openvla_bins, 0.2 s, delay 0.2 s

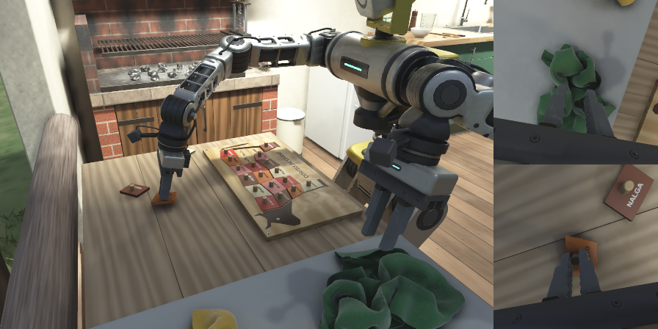R -201 67 862, -24 89 39, -30 -45 84, 11. L 189 100 505, -22 91 35, -44 -42 80, 25. Base. Camera 498, 0 -88 -47

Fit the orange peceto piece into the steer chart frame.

145 108 143 128 149 140 18 128 128 128 128 128 128 57 128 128 128
